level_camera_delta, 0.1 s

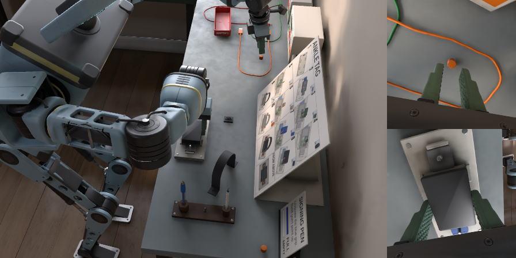R -6 1018 914, 0 100 0, -99 0 13, 56. L 242 1004 1302, 14 99 1, 7 0 -100, 25. Base. Camera 1054, 0 74 67, 100 0 0

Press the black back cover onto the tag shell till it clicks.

R500503499500500500485 L501500500 B500500500
